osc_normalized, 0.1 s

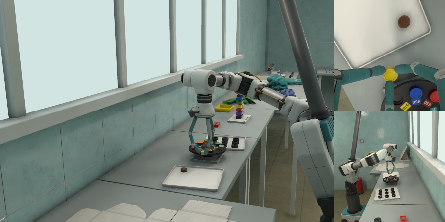R 512 31 894, 0 0 -100, 74 -67 0, 20, tips 0 -14 199, 15 9 199, -15 9 199. Base. Camera -80 1295 1361, 51 -84 -21, -86 -51 -2

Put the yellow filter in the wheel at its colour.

[0.006, -0.096, 0.016, 0.004, -0.003, -0.192, 0.94, 0.000, 0.010, -0.003, -0.016, -0.005, -0.006, 0.013, -0.005, -0.006, 0.000, 0.000, 0.000]
